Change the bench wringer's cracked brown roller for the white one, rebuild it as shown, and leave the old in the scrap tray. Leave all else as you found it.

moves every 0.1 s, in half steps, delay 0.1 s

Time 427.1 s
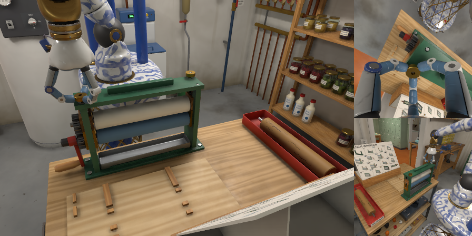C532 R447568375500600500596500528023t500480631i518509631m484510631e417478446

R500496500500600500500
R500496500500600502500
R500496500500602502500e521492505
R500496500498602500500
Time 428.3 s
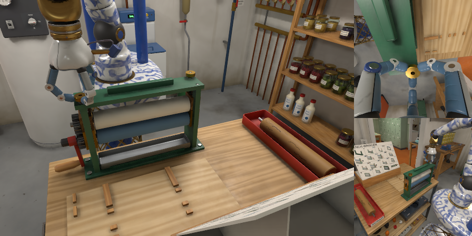C532 R447569375500600500465500406023t500480631i517509631m483509632e430474448

R500496500500602500500
R500496500500602500500
R500496500500602502500
R500496500500602502500
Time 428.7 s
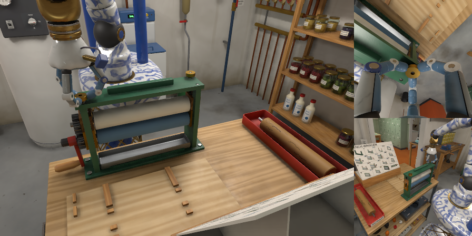C532 R447569375500600500406500466023t500480631i517509631m483509632e434474449

R500496500498602500500
R500496500498602500500
R500496500500598502500e502498500
R500496500500584502500
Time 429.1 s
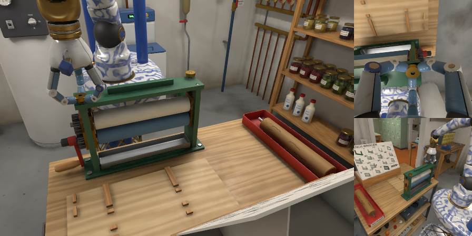C532 R447569375500600500409500541023t500480631i517509631m482509632e435474449

R500496500500564500500
R502494500500534500500
Rt500508494i487493491m514493490
R500496500500502500500t500509494i486493490m515492490
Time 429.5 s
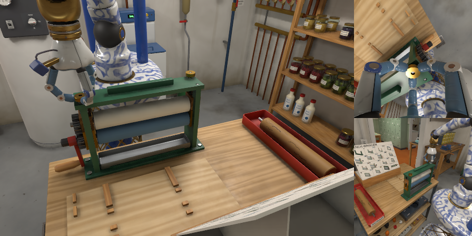C532 R447569375500600500431500572023t500480631i517509631m483509632e436473449

Rt500510493i485492489m516491489
Rt500508495i488494492m512493492
R500496500500498500500t500503499i496498498m504497498
R500496500500494500500t500499500i501500500m499500500
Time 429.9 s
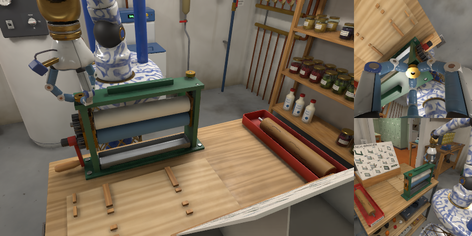C532 R447569375500600500432500573023t500480631i517509632m483510632e436473449

R500496500500476500500t500498500i501501500
R500498500500454500500t500498499i501501499m499501499
R500498500500426500500t500498499i501501499m499501499
R500500500500404500500t500497499i503501499m498502499
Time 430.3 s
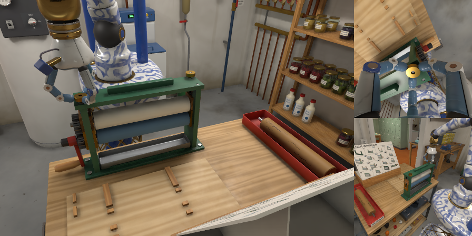C532 R447568375500600500419500559028t500478632i519511632m480510633e435473449

R500500500500396500500t500498500
R500500500502394500500i502501500
R500500500502394500500t500499501m499501500e484504498
R500500500500396500500t500499501i501501501m499501501
